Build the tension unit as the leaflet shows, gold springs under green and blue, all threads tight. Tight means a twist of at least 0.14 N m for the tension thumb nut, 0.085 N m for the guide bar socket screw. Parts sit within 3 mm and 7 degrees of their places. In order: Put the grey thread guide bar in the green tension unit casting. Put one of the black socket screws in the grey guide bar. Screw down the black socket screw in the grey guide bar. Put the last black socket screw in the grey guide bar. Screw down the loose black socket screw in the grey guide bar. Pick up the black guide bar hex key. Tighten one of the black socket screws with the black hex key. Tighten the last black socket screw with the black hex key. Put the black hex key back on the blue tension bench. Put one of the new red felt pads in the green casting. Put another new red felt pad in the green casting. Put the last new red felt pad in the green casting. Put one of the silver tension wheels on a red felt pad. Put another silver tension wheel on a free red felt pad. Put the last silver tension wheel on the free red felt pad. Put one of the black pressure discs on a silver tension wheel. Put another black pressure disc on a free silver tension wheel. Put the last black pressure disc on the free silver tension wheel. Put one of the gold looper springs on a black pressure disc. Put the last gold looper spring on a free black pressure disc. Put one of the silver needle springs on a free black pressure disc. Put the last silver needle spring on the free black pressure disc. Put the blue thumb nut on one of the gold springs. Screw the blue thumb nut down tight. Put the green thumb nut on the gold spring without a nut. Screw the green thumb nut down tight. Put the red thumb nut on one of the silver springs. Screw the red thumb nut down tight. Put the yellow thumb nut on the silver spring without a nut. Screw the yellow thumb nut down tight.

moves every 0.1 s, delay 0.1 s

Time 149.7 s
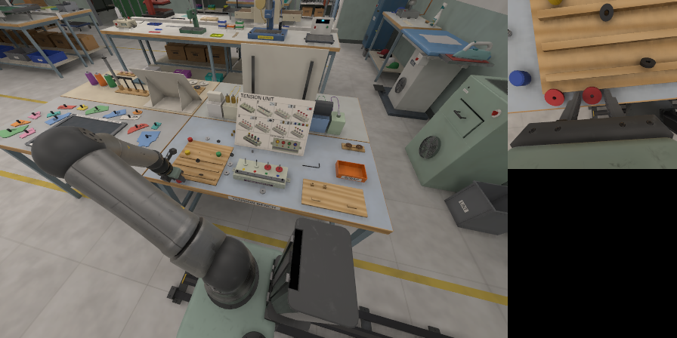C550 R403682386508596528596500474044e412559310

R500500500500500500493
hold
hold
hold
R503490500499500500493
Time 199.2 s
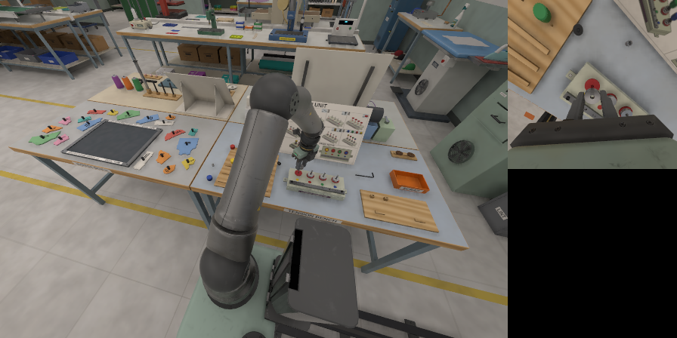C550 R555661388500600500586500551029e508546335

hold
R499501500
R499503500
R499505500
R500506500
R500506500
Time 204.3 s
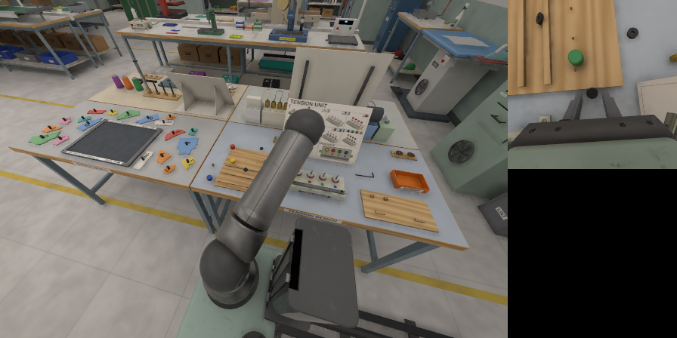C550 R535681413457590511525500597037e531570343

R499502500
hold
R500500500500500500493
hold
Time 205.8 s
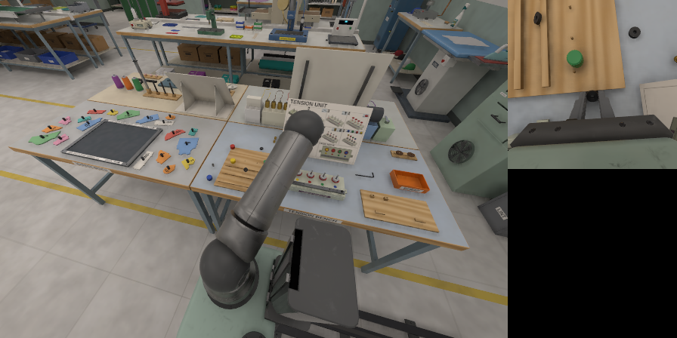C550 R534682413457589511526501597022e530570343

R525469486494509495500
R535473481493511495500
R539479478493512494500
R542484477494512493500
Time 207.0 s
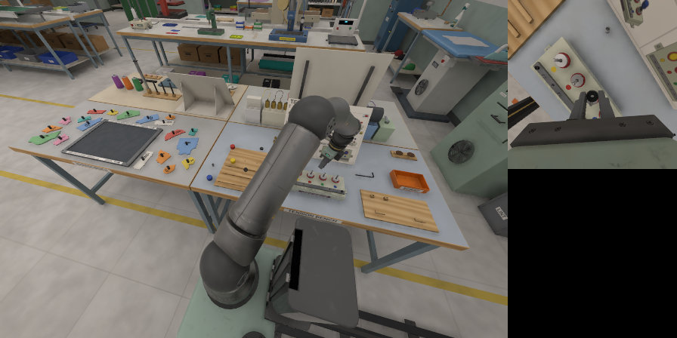C550 R583658385488599503574507567022e530556332

R534502481498511493500
R523507487498509494500
R512509494499507496500
R504507498
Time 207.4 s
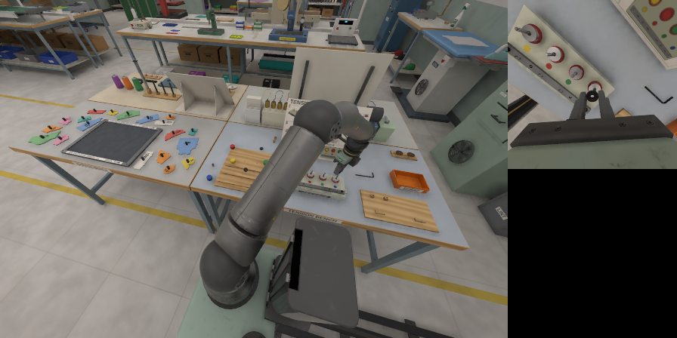C550 R597659377498600500585501553022e533558331

R501502499500501499500
R500500500
hold
hold
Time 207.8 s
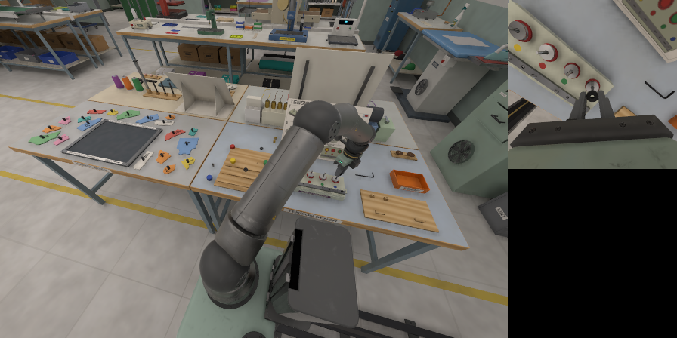C550 R598661377500600500586500550022e533559332

hold
R500501500
R500502500
R500504500
R500505500
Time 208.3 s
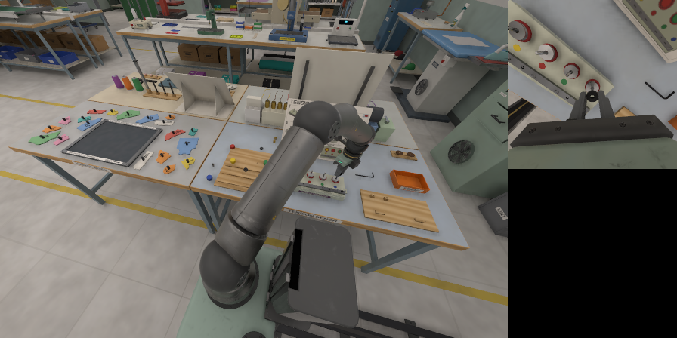C550 R598662377500600500586500551022e533559332

R500505500
R500506500
R500506500
R500506500
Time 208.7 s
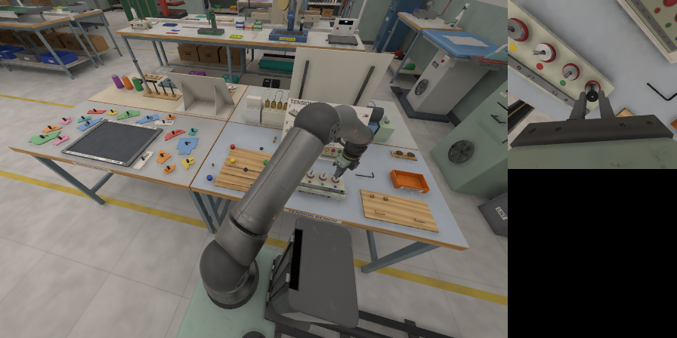C550 R598664377500600500586500551022e533560333

R500505500
R500505500
R500505500
R500506500
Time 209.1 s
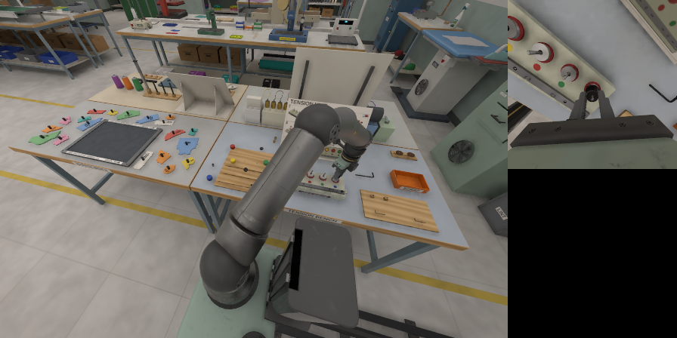C550 R598666377500600500586500551022e534561333

R500506500
R500506500
R500506500
R500505500500500500514
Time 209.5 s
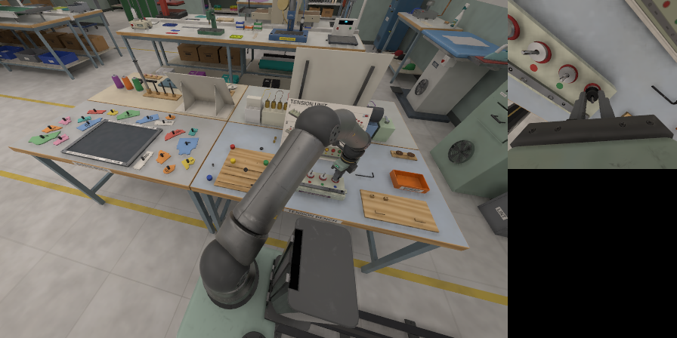C550 R598669377500600500586500551022e535562334

R499502500500500500508
hold
hold
hold
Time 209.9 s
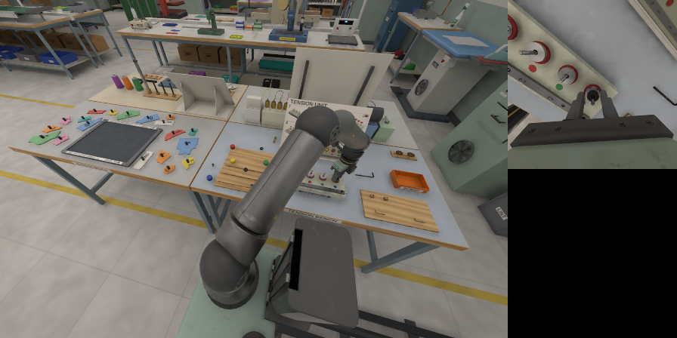C550 R598670377500600500586500551030e535563334

hold
R500488500
R500477500
R498472500498502500500
R492474500495504500500
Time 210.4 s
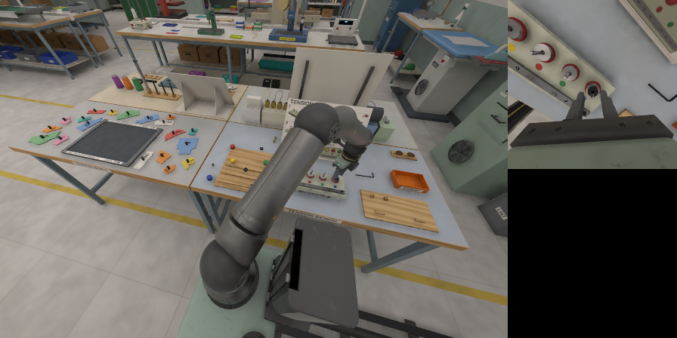C550 R598663377500600500587500550030e534560333

R477481501493505500500
R463489502492507501507
R454496503490508501500
R451501504490509500500
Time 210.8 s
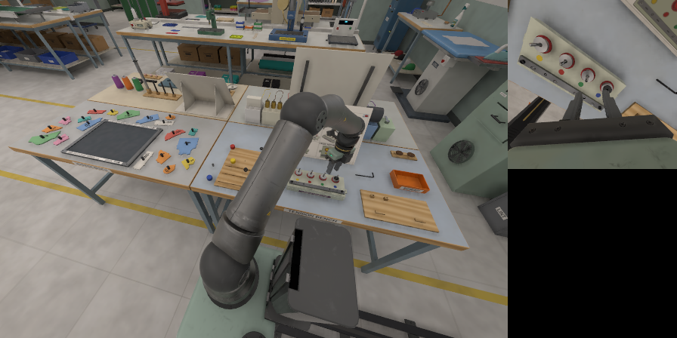C550 R589656377499600491590505543037e525555335

R450505504489509499500
R450506503488509499500
R449507504488510499500
R450507503487510498500
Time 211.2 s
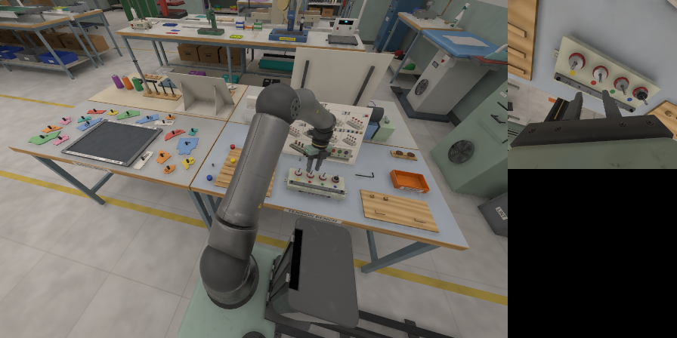C550 R564658379497596473596510527037e511554341

R450507503486510498500
R450508503487510498500
R450507503487510497500
R450507503487510496500
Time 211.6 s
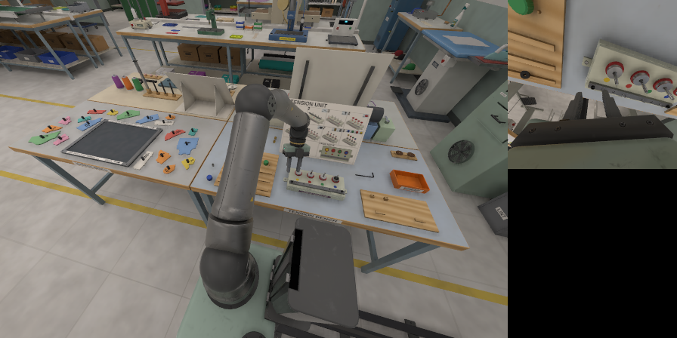C550 R545661380496590457599511512037e499557348

R450507504487509496500
R450507503487509496500
R450508503488508496500
R451509503489507496500
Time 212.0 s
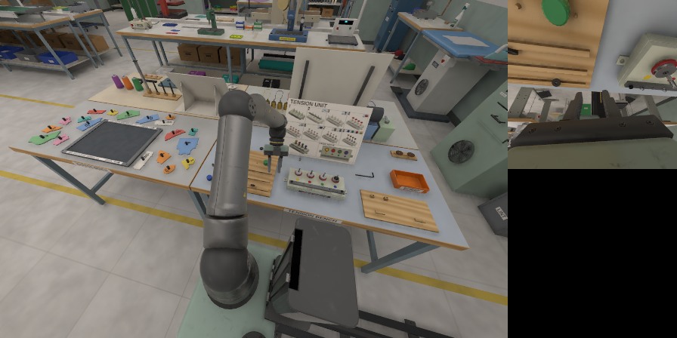C550 R520664382493579439600504494037e487563355

R454511501490506496500
R460512499491506496500
R473512497492505496500
R486511496493504497500
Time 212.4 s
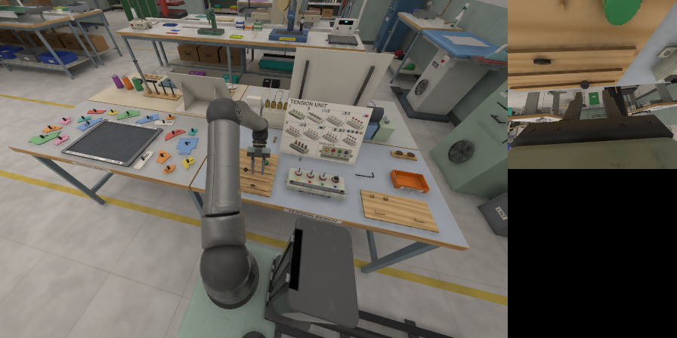C550 R501669383493570429599496485037e477571359

R495507497
R499502499499501500500
hold
hold
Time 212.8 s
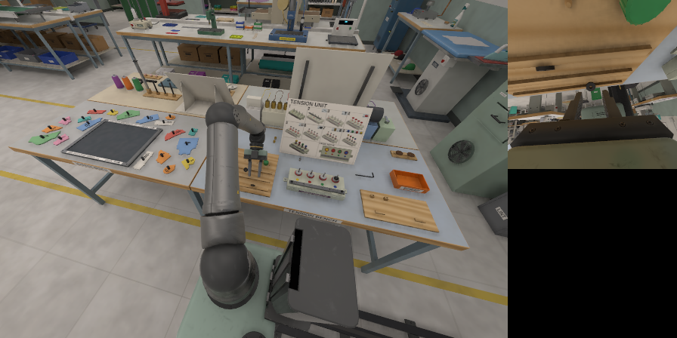C550 R499671382492566426598493483037e475575361

R500501499507500499500
R499502498514500498500
R499501495516500498500
R499500494517500499500
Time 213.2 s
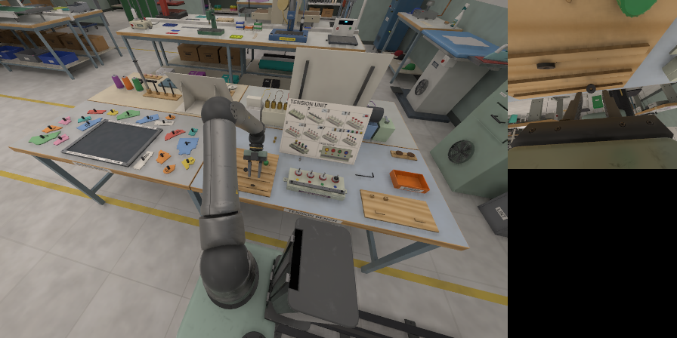C550 R499672381493576435598493482037e474570358

R498499492517500499500
R498499491516500498500
R498500491516500498500
R498500491517500498500
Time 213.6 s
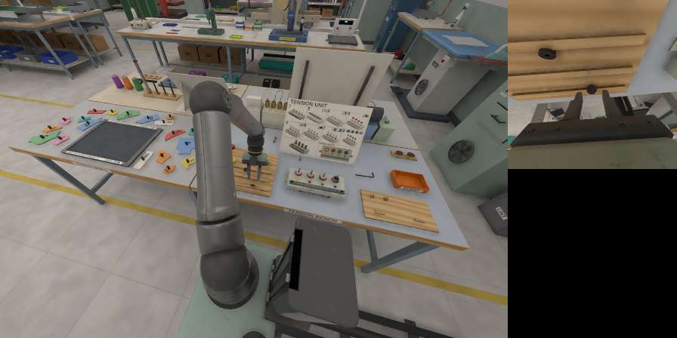C550 R498672377495590456598496480037e472556349

R498500492517500498500
R499501494516500498500
R499502496516499498500
R499503498516500499500
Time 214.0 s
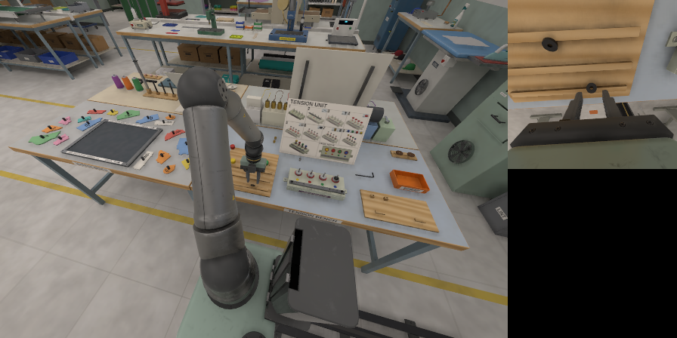C550 R497672374498597477598498479037e472544339

R499506500514500499500
R501510501512500499500
R500513501507500499500
R500514500
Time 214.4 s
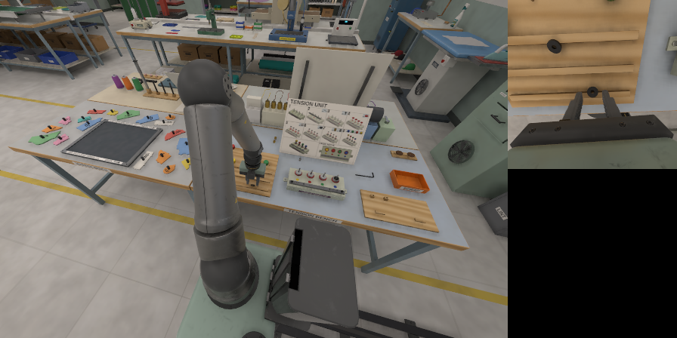C550 R497676374500600499598500479037e475539333

R499510500
hold
hold
R500500500500500500493
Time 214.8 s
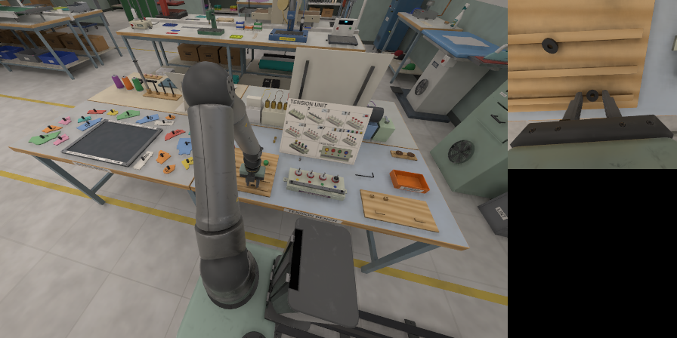C550 R497679374500600500598500479037e476541336

hold
R500500500500500500495
hold
R500500500500500500493
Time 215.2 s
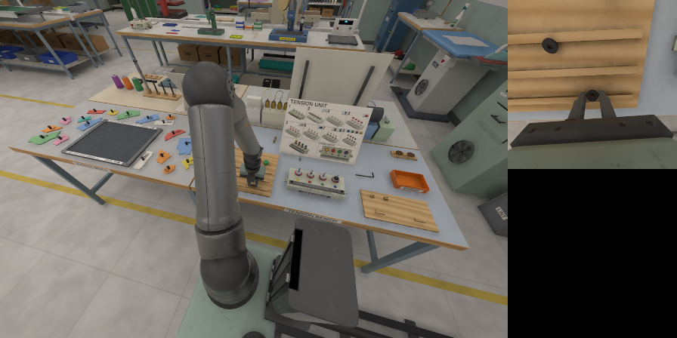C550 R497679374500600500598500479025e476541336

hold
hold
hold
R503490500500500500493
R508481501
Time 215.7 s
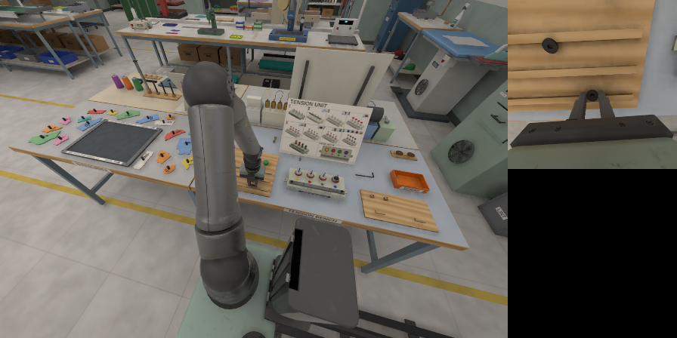C550 R497679374500600500598500479022e476541335

R521477502
R536478503
R545481504
R548486504
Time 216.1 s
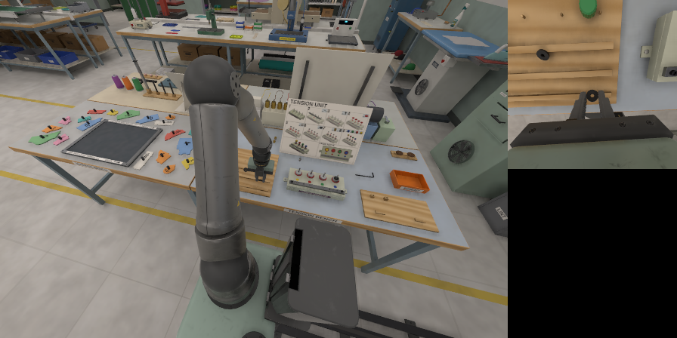C550 R509669375500600500598500479022e479537330

R549489504
R550490504
R550491504
R550492504
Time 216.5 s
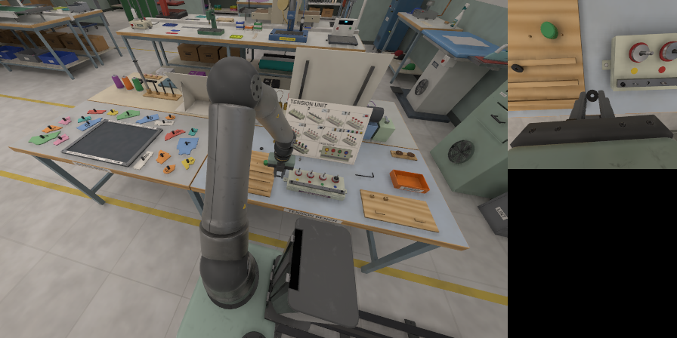C550 R530664377500600500598500479022e489538331

R550492504
R550492505
R550492505
R550493504
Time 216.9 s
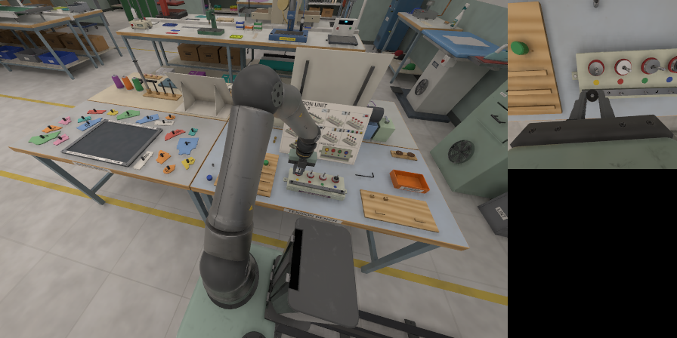C550 R552660378500600500598500479022e500542333

R550494504
R550495504
R545498504
R538502503
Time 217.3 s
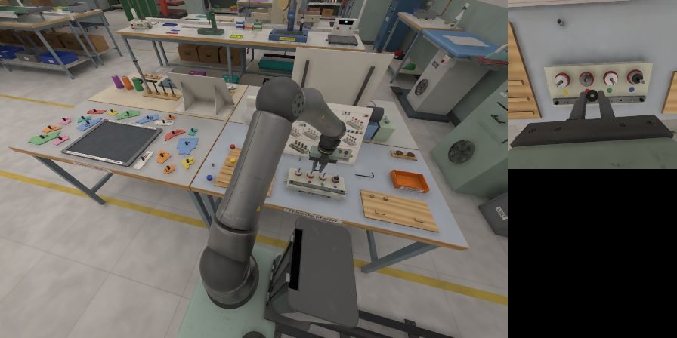C550 R574658380500600500598500479022e511548336

R525507503
R513510502
R504507501
R501503500
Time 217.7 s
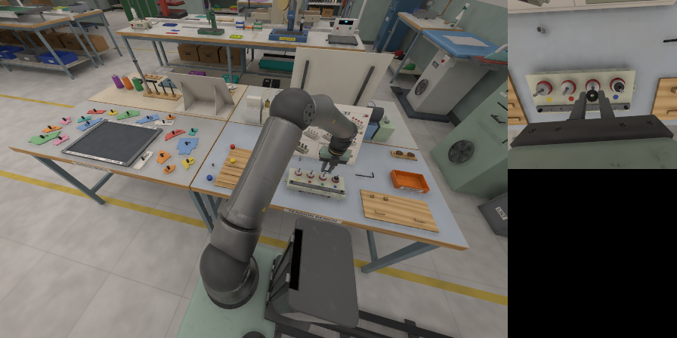C550 R584661381500600500598500479022e519555338

hold
hold
Re497501504
Re492503508
Re489506511
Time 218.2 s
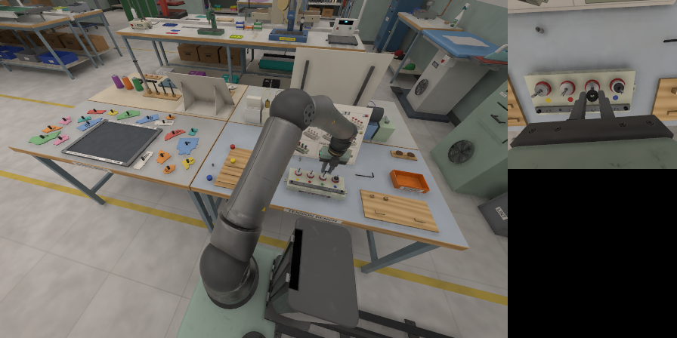C550 R584661381500600500598500479022e519555339

Re488508513
Re487508513
R500500500501500500500e490505509
R500500500504500499500
